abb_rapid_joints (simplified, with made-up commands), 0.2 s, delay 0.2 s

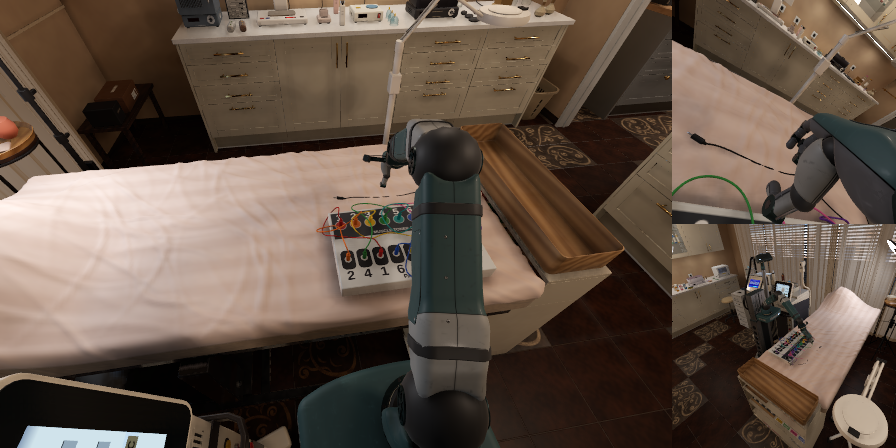R joints 15 47 80 15 11, 739 -163 145, 4 10 -99, 92 -40 0, 35, tips 15 12 111, 15 82 112, 7 44 74. Torso joints 620. Base. Head -12 49. Camera 16 156 798, 64 -14 -75, -21 -98 0
MoveAbsJ [15.2,47.4,79.8,15.4,10.6], v10, fine, tool0;
g_MoveTo 35.1;
Set_thumb [14.9,12.4,111.0];
Set_index [15.2,81.5,112.0];
Set_middle [6.5,43.5,74.1];
Set_torso [620.0];
Set_base [0.0,0.0,0.0];
Set_head [-12.3,48.9];

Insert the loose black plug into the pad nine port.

MoveAbsJ [7.9,53.2,71.7,17.3,14.4], v300, fine, tool0;
g_MoveTo 35.2;
Set_thumb [15.1,11.6,110.9];
Set_index [15.0,81.9,112.1];
Set_middle [6.5,44.1,74.7];
Set_base [0.1,0.0,0.0];
